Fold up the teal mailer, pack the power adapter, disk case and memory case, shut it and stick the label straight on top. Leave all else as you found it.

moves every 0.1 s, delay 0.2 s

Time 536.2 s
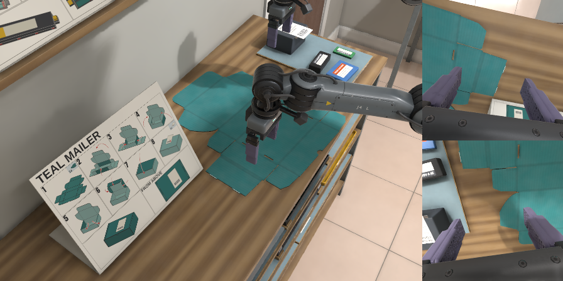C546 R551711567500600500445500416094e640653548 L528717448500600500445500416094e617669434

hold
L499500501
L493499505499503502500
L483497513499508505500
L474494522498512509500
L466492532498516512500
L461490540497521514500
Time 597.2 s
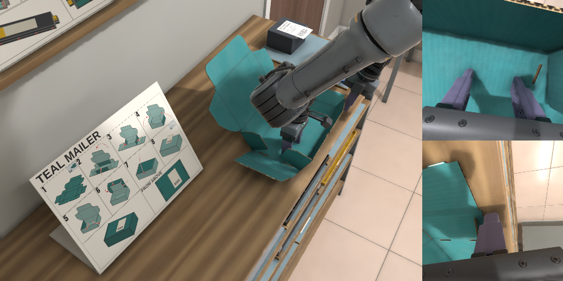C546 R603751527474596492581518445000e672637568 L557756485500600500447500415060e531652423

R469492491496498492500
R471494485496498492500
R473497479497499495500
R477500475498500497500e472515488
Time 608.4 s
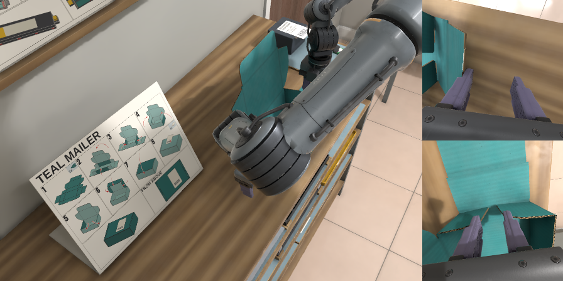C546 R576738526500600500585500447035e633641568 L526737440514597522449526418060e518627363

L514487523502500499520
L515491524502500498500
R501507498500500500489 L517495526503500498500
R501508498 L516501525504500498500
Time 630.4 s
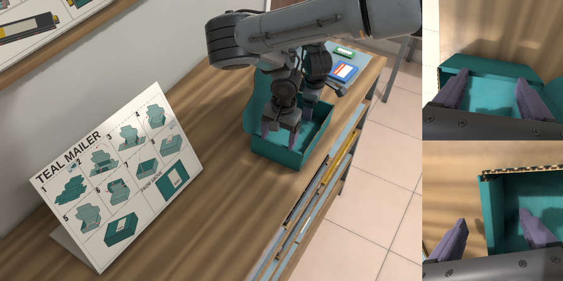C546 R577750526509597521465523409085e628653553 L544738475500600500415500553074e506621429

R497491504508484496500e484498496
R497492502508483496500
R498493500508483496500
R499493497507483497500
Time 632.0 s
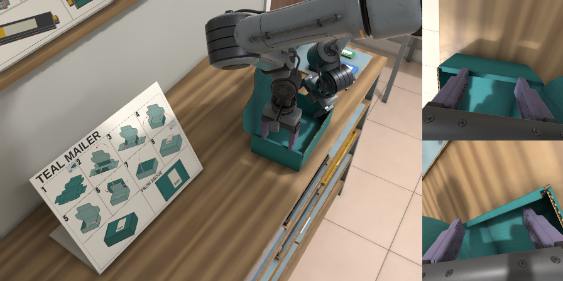C546 R572741522480583552561552440093e617650552 L544738475500600500415500553074e507621429

R504505504
R502507502500500500500
R501511502
R502517502
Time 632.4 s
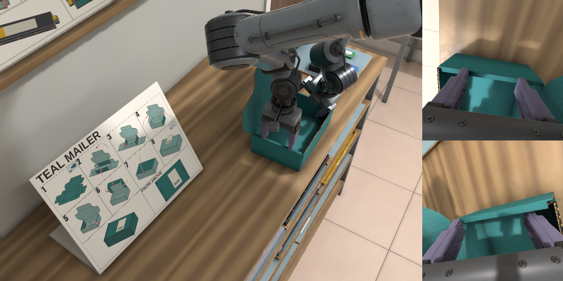C546 R573742522477584549567550445093e614647554 L544738475500600500415500553074e506621429

R502516502
R503515502
R503511502
R503504502
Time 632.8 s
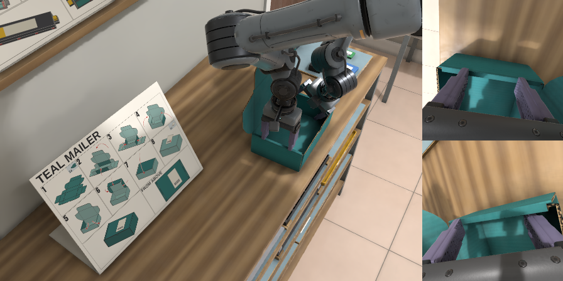C546 R572744523475582552565554447093e612647553 L544738475500600500415500553074e506621429

R503501502
R503501502
hold
hold
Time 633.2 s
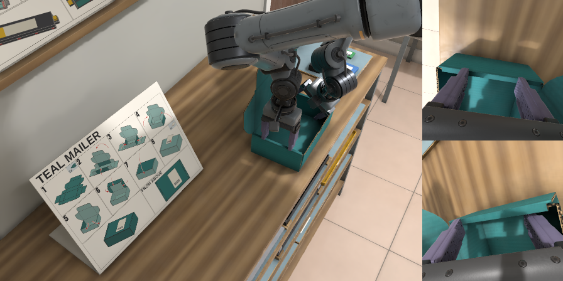C546 R572744522476583551566552446093e613647554 L544738475500600500415500553074e506622429

R501492501495498495500 L501505499
R499482500490496492500e505489516 L501503500
R498482501487496490500 L501503501
R499489501486496489500
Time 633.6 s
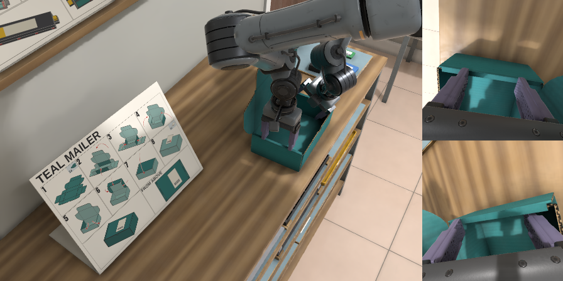C546 R572741522479587545570546445093e614645558 L544738475500600500415500553074e506621429

R500491500485495489500 L501503500
R502490500485495490500 L501500498
R504482502488497491500 L498483492501499499500
R508475506491498492474 L493465482503499497520e480473471
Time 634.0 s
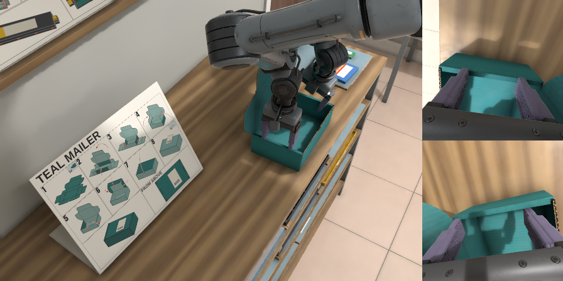C546 R572736522490597524579522443093e616637566 L544737475500600500415500553074e506621429

R517481519496498494500 L486465469507500495500e477469447
R529491536501499495500 L484475459510500494500e482474425
R536499542502500496500 L485481454511499493500e491476414
R533502545502500496500 L484481454512499493500e503476412
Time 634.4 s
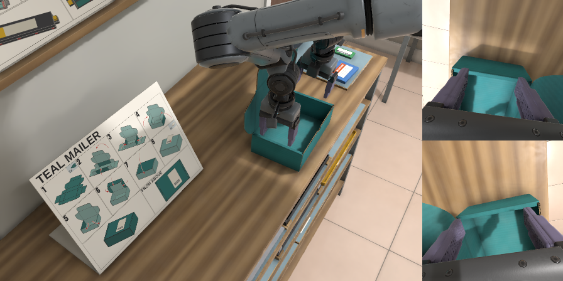C546 R578728529499599514582508444093e623631574 L540725465506600508415501553074e498610407

R527503548502500496500 L483480456512499493500e514476411
R522504550503500496500 L484481459512499493500e525482417
R515505552503499496500 L491489474e521493448
R509506555502499496500 L497497491502500499500e509499481
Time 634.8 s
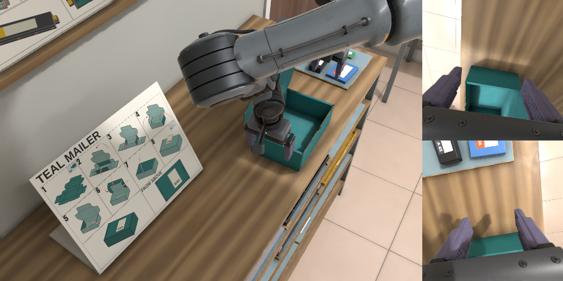C546 R592728549506598517583505444067e638623582 L532716445516596525414501551094e502600369

R503505558502500497500 Le501501498
R499506555502500498500
R498507553502500497500
R499506551502500497500
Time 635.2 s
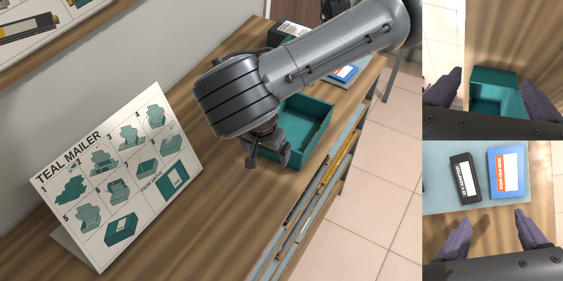C546 R596731573511597520583502445067e642618585 L531714441518594529414500551094e505600365

R499503532 L500500500
hold
hold
hold
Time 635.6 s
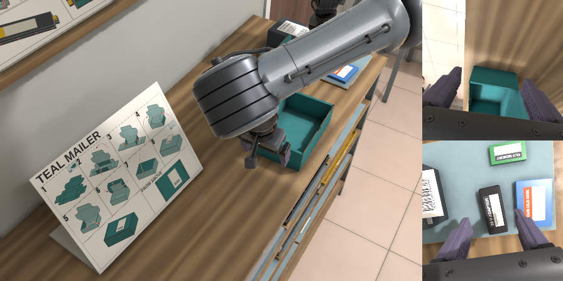C546 R595733590514597522584500445067e642617585 L531714441518594529414501551094e505600365

R500509500494499504500
R500518500487498508500
R501520501485498509500e513499501
R500521500485498510500
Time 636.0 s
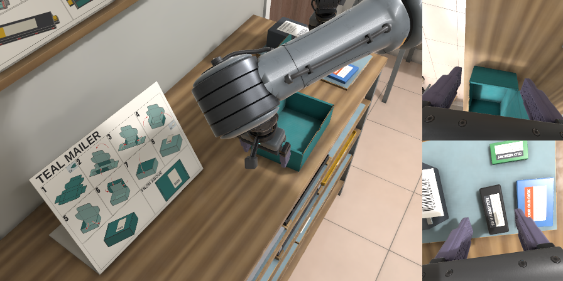C546 R595735590510598516584500446067e645618585 L531714441518594529414501551094e505600365

R499527500486498509500
R501533499489498507500
R499527499
R500516500
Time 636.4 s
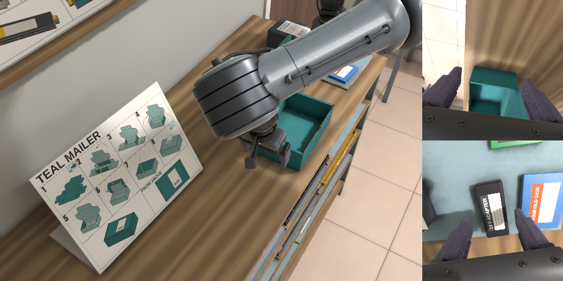C546 R596746590497600495586500448067e646622583 L531714441518594529414501551094e505600365

R500507500
R500502500500500500500
hold
R500500501500500500460
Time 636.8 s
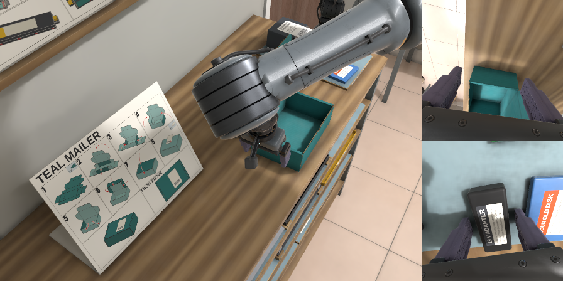C546 R595753590494600492586501449067e644625582 L531714441518594529414501551094e505600365

R500500500500500500460
R500500500500500500460
hold
R500500500
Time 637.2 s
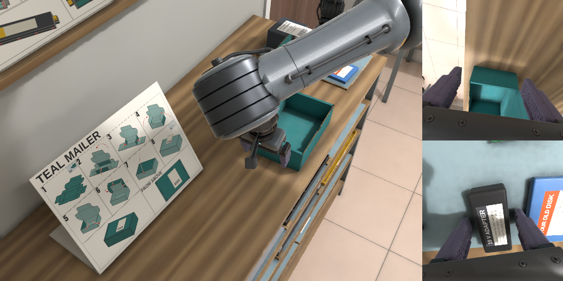C546 R595753590494599492586501449067e644625582 L531714441518594529414501551094e505600365

R500500500500500500460
R499500500500500500490
R499500500500500500490
R499496500500500501490
R499478500
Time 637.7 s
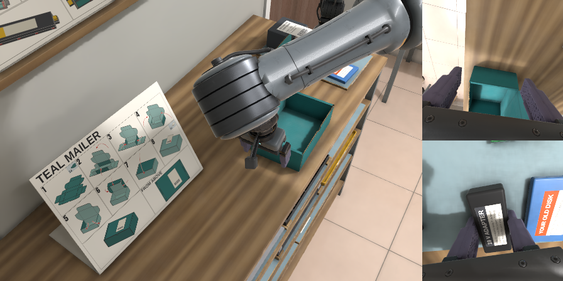C546 R596753590495600491586500449045e644625582 L531714441518594529414501551094e505600365

R501462501
R501470502
R500489500
R499499498
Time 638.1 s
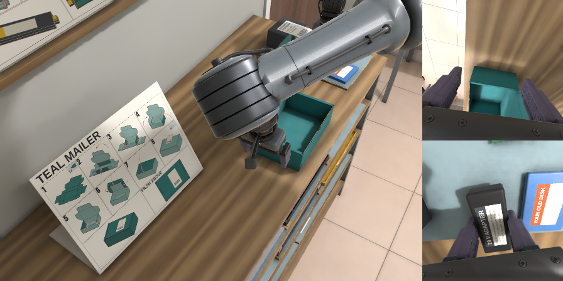C546 R596742590494599492586501449045e650618585 L531714441518594529414501551094e505600365

hold
hold
hold
hold
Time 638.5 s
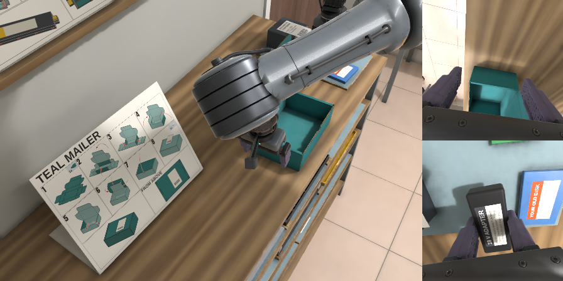C546 R595741590494599492586501449045e650618585 L531714441518594529414501551094e505600365

R500484487500508500500
R500470473500515500500
R501473470500518500500
R500484472499518500500e509493501
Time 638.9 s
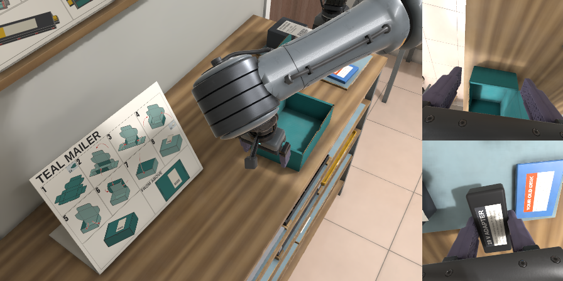C546 R595735584493599493580501439045e655615586 L531714441518594529414501551094e505600365

R499491473499518500500
R498494474500518500500
R500497473500518500500
R500497473499518500500
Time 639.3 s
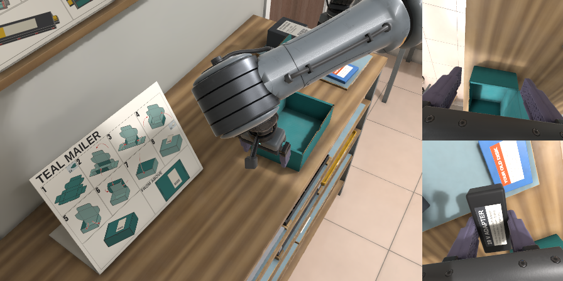C546 R595730572491599495560501420045e658613586 L531714441518594529414501551094e505600365

R500497474499518500500
R499498474500518500500
R497498472500518500500
R496498471500518500500
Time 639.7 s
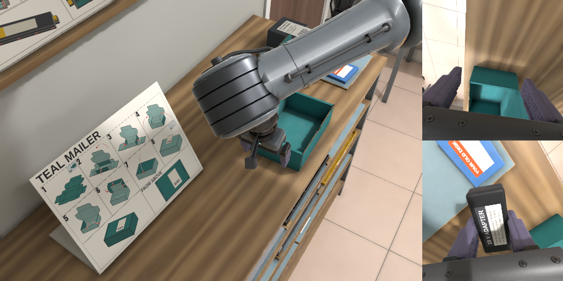C546 R595729560490599497535501406045e659616585 L531714441518594529414501551094e505600365

R493498471500518500500
R491498470500518500500e484513496
R487497468500518500500
R484497467499518500500
